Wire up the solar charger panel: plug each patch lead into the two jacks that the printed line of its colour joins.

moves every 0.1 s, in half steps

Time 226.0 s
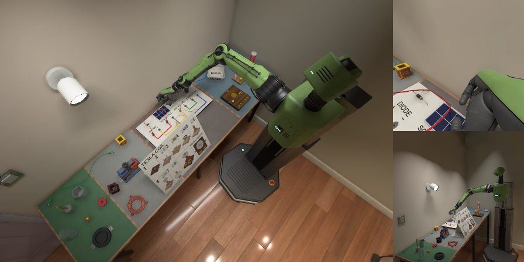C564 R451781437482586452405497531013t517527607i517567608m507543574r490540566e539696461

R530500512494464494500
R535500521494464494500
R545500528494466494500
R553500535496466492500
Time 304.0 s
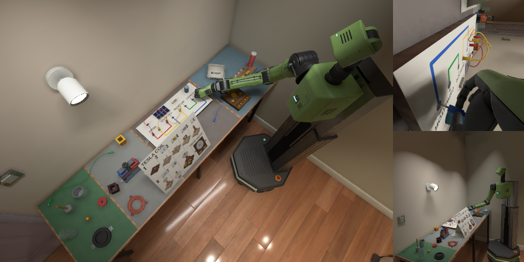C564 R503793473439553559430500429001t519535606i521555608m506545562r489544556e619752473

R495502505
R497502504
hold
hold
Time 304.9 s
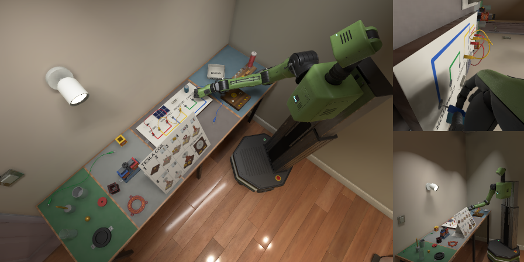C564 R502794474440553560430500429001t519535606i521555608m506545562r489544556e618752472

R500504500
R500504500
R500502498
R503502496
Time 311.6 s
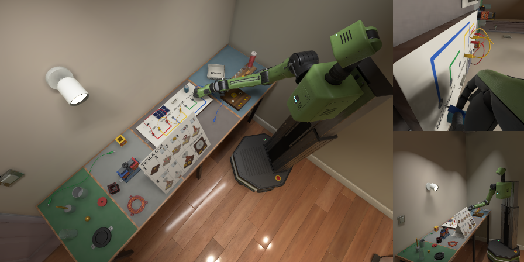C564 R501795475440553560429500429000t519535606i520555608m506545563r489544556e617752472

R502506498500498500500
R502506498
hold
hold
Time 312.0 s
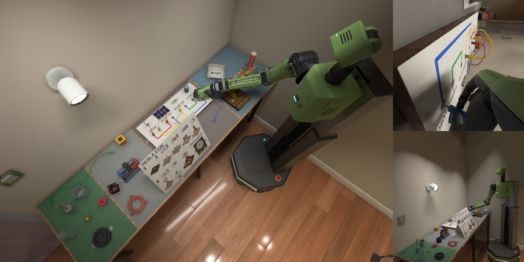C564 R502796474440553560430500429000t519535606i520555608m506545563r489544556e617752472

hold
R503500496
R507500493
R509502491500498500500
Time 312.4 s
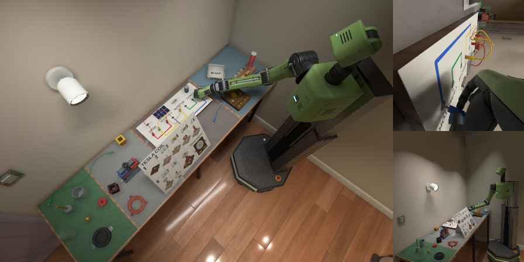C564 R502795474440553559430500429001t519535606i520556608m506545563r489544556e618752472

R507502493t501510495i501490493
R505502495t502512494i502488492
Rt503514493i503487491
Rt503512494i503488492
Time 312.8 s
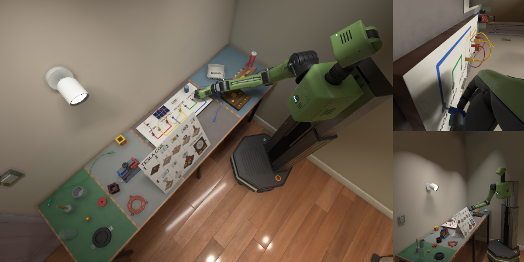C564 R503796473439553559430500428000t518535607i519556608m506545563r489544556e619752472

Rt503514493i503487491
Rt503517490i504484488
R500504498t503519489i504483487
R500506498t503520488i504482486
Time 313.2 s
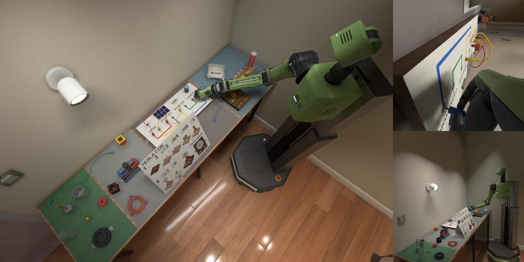C564 R503796473439553559430500428000t518535607i519556608m506545563r489544556e619752471

R502510498
R502512500
R502514500500500498500
R502512500
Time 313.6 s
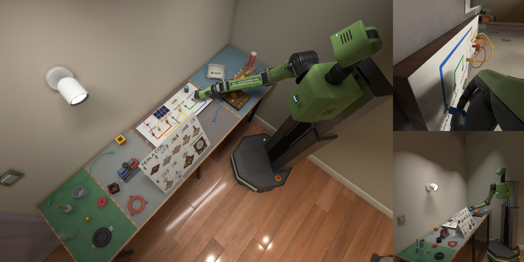C564 R503797473439553559431500428000t517535606i519556608m506545563r489544556e619753471

hold
hold
hold
hold
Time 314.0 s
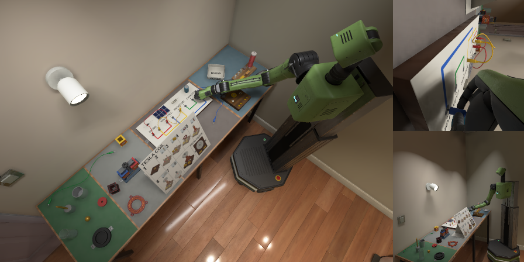C564 R503797472439553559431500428000t517535606i519556608m506545563r489544556e619753471

hold
R500504500t505518490i504483488
R500502500t502508496i501492495
Rt500499500i501500500
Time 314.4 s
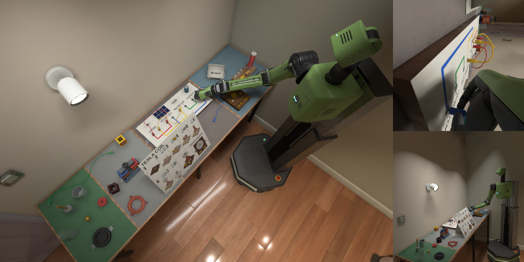C564 R503797472439553559431500428000t517535606i519556608m506545563r489544556e619753471

R500500500t500498500i500502500
R498494500t500496501i500503500
R496488502t500496501i499504500
R496482502t500497500i499506500m500499504r500498503
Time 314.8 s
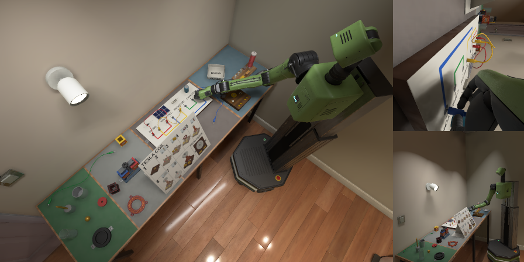C564 R503797472439553559430500428005t517532607i519558608m506545563r489544556e619753471

R498482500500500500500t500499499m500499506r501497506
R498488500m500500506r501497507
R498496500500500500500m500500506r500499506
Rm500499505r500500504
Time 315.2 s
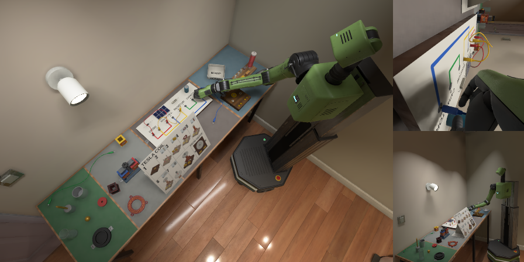C564 R503794473439553559430500428009t517530606i518564608m506544569r490540562e619752472

Rm500500502
Rt500504500i500495500m500500502r500500502
Rt500505500m500500502
Ri501495500
